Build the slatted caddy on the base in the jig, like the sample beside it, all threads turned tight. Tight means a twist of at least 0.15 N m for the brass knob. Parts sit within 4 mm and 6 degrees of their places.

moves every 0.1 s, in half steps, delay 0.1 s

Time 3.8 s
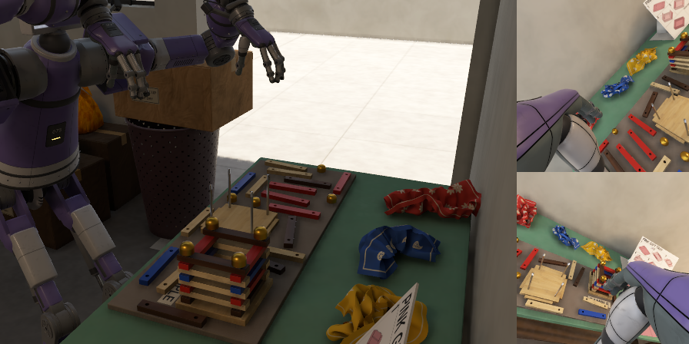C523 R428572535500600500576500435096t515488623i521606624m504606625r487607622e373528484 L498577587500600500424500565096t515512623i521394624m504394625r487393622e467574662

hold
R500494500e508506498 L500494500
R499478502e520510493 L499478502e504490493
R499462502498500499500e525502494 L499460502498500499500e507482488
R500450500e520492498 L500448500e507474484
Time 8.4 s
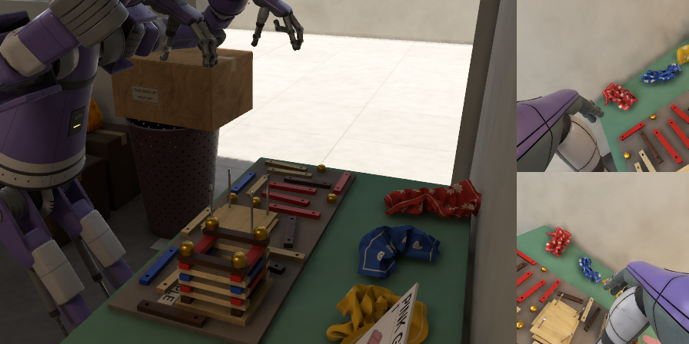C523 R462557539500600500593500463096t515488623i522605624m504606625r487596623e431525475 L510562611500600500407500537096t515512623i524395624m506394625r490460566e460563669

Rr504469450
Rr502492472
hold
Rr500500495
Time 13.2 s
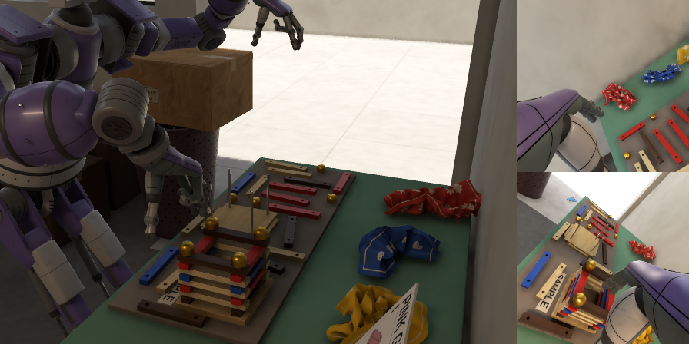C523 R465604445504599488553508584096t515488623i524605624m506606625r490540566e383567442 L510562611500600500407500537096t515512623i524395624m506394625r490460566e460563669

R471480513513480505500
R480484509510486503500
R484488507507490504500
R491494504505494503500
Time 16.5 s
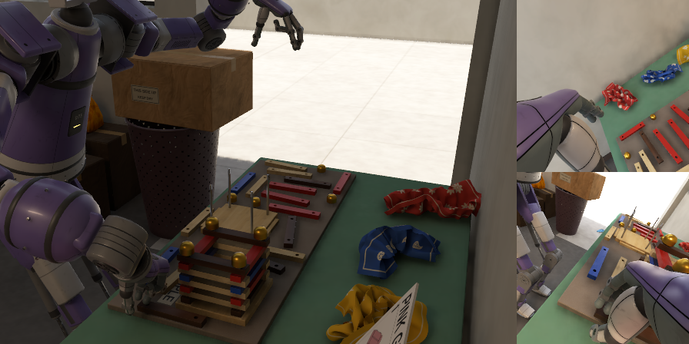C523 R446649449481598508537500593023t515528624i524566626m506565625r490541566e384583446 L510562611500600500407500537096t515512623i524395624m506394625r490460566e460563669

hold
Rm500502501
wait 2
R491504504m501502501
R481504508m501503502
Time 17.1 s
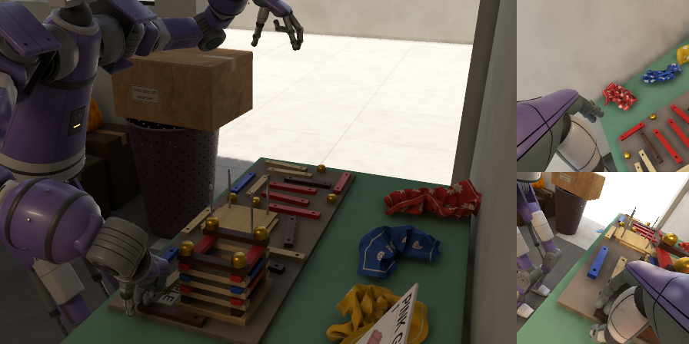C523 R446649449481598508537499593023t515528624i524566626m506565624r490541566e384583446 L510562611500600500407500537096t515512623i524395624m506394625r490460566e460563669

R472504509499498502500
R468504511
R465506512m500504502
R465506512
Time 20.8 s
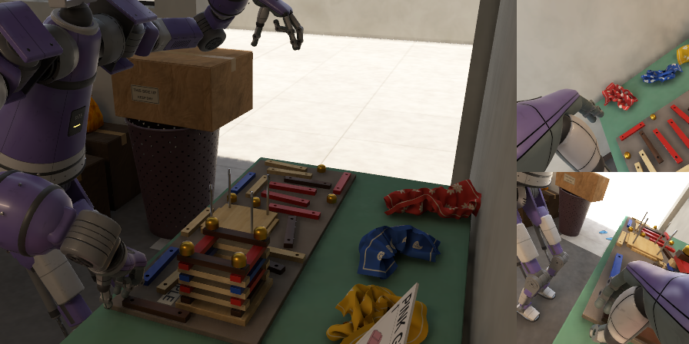C523 R435648453481598508537499593023t515528624i524566626m507566625r490541566e372579444 L510562611500600500407500537096t515512623i524395624m506394625r490460566e460563669

R521474496495500492500t500493500i500506500m500512502 L504500498500522500500t500493501i500511501m500508500
R550472495492500481500t500494500m500508500 L508500498500538500500t500489501i500514501m500512500
R568486492490500473500m500501498 L511500497500552500500t500488501i500512500m500512500
R557508494490500478500m500496498 L511504497500558500500t500488500i500511500m500512500
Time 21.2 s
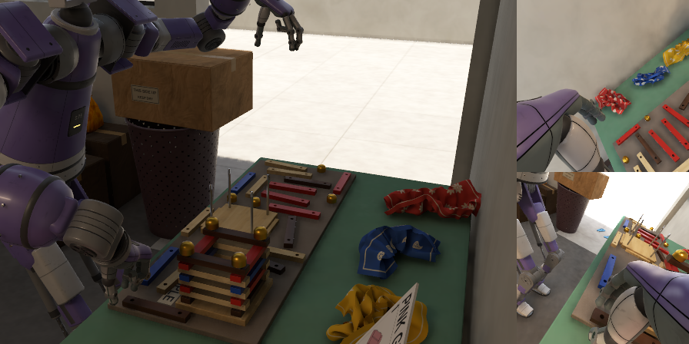C523 R440644452488599505537500593036t515523624i524571626m507576627r490541566e373578444 L511562611500600500414500552088t515506624i524405626m506401625r490460566e459564669

R537520496493500484500 L513510498500560500500t500488500i500511500m500512500
R517516499 L511538497500562500500t500488500i500511500m500512500
R505506499 L511568497500560500500t500488500i500512500m500512500
L513602498500562500500t500489500i500512500m500512500
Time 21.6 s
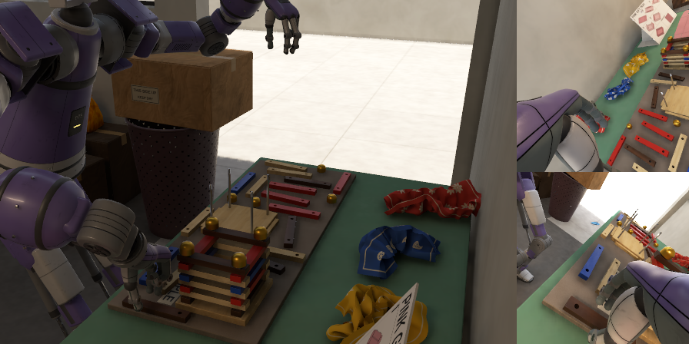C523 R450647451500600500537500593036t515522624i524572626m507573626r490541566e376581445 L513565610500600500444500583058t515491624i524419626m506416625r490460566e462567666

L513622498500562500500t500490500i500506500m500512500
L511632497500562500500t500491500i500505500m500505500
L511630497501560498500t500497500m500504500
L513630498501560498500t500496500
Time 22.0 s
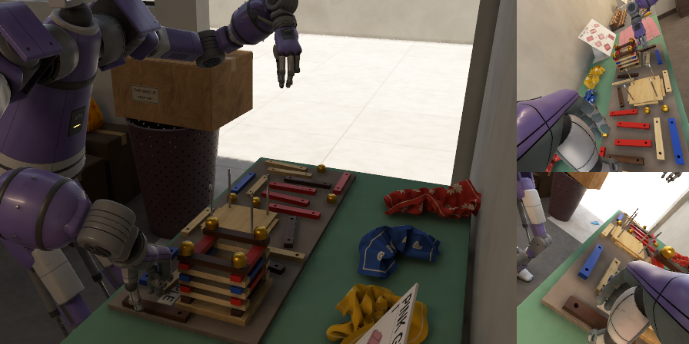C523 R450647451500600500537500593035t515522624i524572626m507572626r490541566e376581445 L516590609499600499487501599034t515478625i524430626m506430625r490460566e461577665

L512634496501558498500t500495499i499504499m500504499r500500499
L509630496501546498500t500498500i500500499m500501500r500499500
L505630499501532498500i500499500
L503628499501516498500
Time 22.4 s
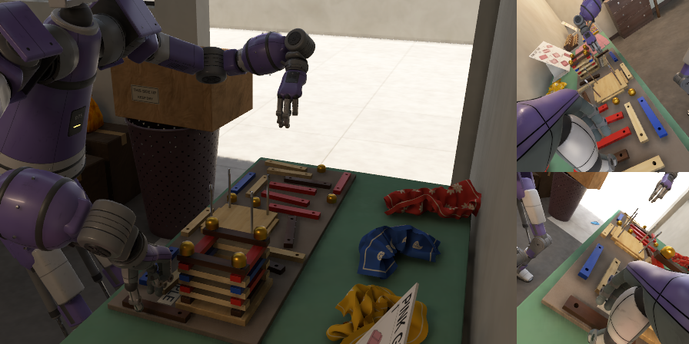C523 R450647451500600500537500593035t515522624i524572626m507572626r490541566e376581445 L518618609500600499527501596026t515474624i523434625m506433625r490460566e463588657

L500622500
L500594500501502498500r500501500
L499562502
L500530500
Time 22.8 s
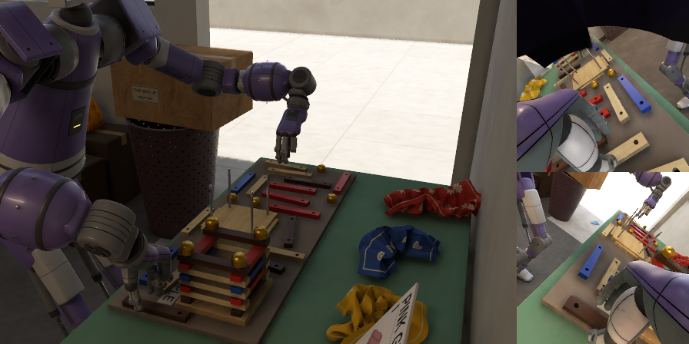C523 R450647451500600500537500593035t515522624i524572626m507572626r490541566e376581445 L519643609500600500534500594028t515475625i524431625m506432625r490459566e462596652

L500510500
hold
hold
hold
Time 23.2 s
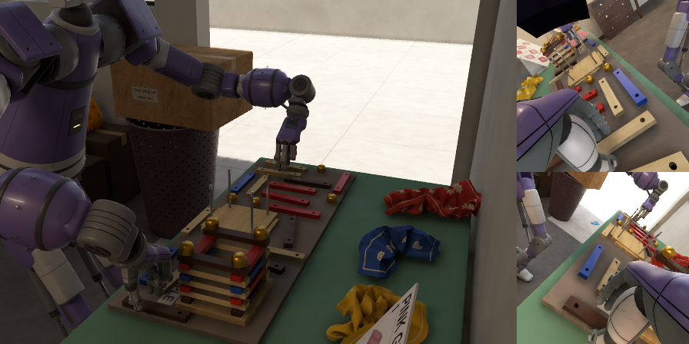C523 R450647451500600500537500593035t515522624i524572626m507572626r490541566e376581445 L519647609500600500535500594028t515475625i524431625m506432625r490460566e461597651

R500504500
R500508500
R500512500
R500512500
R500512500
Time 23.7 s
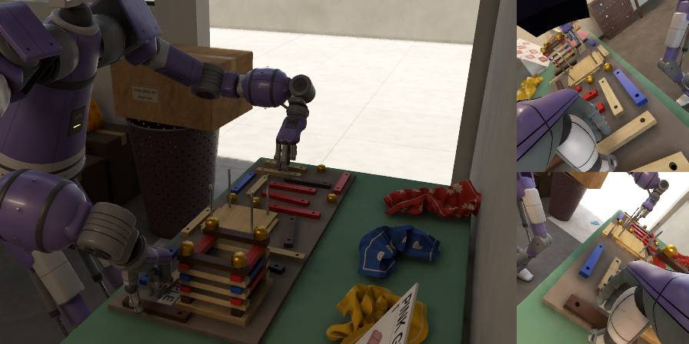C523 R450649451500600500537500593035t515522624i524572626m507572626r490541566e376582445 L519647609500600500534500594028t515475625i524431625m506432625r490460566e461597651

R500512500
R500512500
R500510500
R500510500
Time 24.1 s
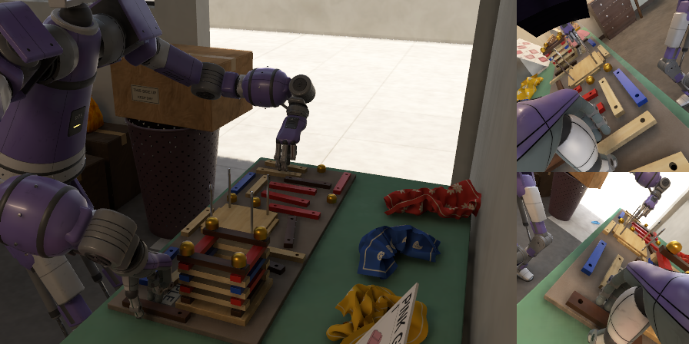C523 R450651451500600500537500593035t515522624i524572626m507572626r490541566e377583445 L519647609500600500534500594028t515475625i524431625m506432625r490460566e461597651

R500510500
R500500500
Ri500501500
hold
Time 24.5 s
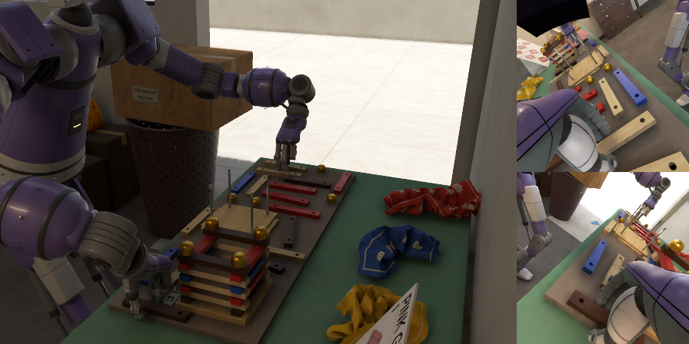C523 R450652451500600500537500593035t515522624i524572625m507572625r490541566e377583445 L519647609501600500534500594028t515475625i524431625m506432625r490460566e461597651

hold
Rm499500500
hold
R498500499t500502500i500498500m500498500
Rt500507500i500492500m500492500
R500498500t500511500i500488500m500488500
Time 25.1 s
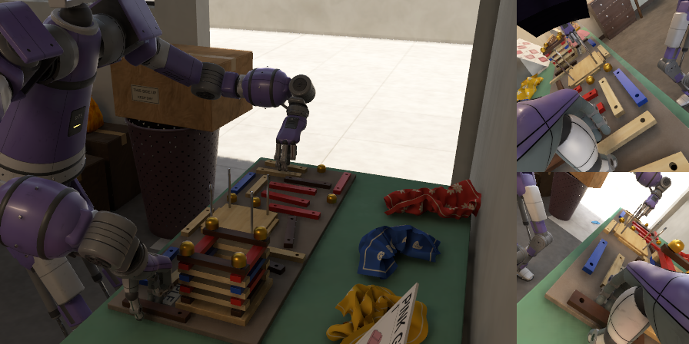C523 R450652451500600500537500593034t515522624i524572625m506571625r490541566e377583445 L519647609500600500534500594028t515475625i524431625m506432625r490460566e461597651

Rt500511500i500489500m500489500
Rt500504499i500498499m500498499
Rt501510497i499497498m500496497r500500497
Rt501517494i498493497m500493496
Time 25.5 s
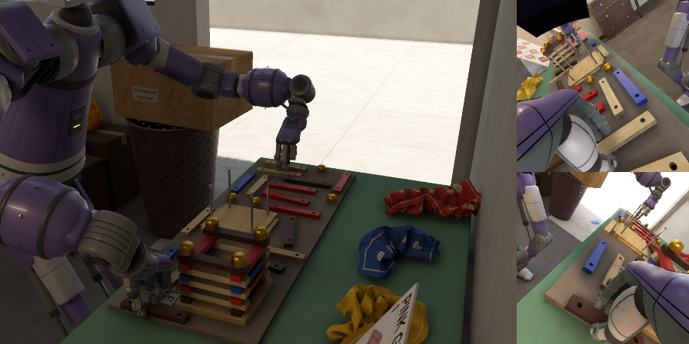C523 R450651451500600500537500593018t515530624i524563625m506563626r490541566e377583445 L519647609500600500534500594028t515475625i524431625m506432625r490460566e461597651

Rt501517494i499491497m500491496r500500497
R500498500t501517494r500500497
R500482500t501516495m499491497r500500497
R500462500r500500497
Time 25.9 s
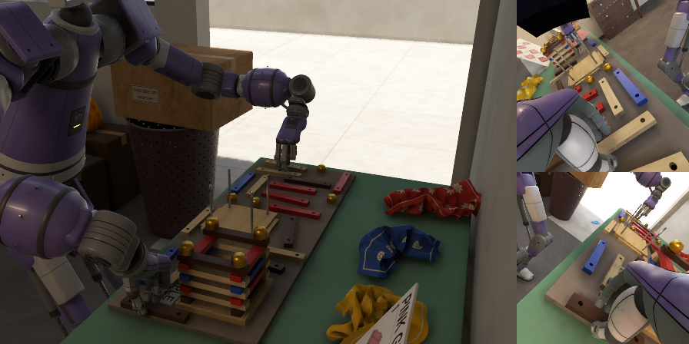C523 R450651451500600500537500593015t516532623i524562625m507563625r490541562e377583445 L519647609500600500534500594028t515475625i524431625m506432625r490460566e461597651

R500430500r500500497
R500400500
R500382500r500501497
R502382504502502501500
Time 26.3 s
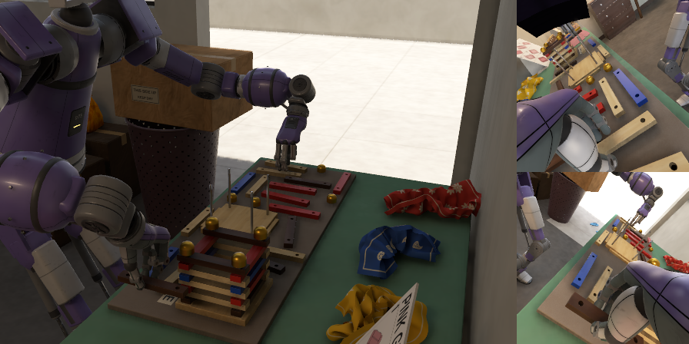C523 R450634451500600500537500593015t515532624i524562625m506562625r490541559e374578444 L519647609500600500534500594028t515475625i524431625m506432625r490460566e461597651

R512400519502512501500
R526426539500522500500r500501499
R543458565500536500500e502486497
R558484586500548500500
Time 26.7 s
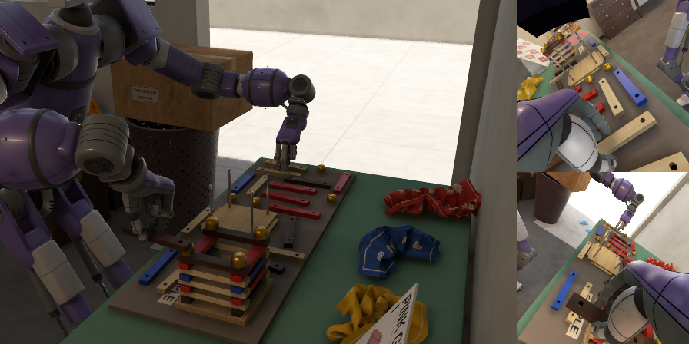C523 R454615457500600500547500588015t515532624i524562625m506562625r490542556e373572442 L519647609500600500534500594028t515475625i524431625m506432625r490460566e461597651

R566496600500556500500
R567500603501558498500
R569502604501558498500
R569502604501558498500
